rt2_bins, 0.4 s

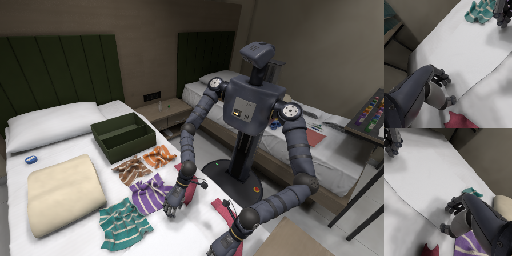R 646 26 617, 0 0 -100, 99 16 0, 35, tips 15 21 124, 21 72 126, 4 72 125, -12 73 122, -27 75 109. L 658 274 616, 0 0 -100, -97 26 0, 36, tips 15 -21 124, 21 -72 126, 4 -72 126, -12 -73 122, -27 -75 109. Base. Camera 998 371 1437, -64 -53 -56, -68 73 7

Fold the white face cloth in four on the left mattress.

0 128 128 122 128 128 128 160 128 128 128 128 128 128 128 128 128 128 128 128 128 128 128 128 128 123 128 128 128 160 128 128 128 128 128 128 128 128 128 128 128 128 128 128 128 128 128 128
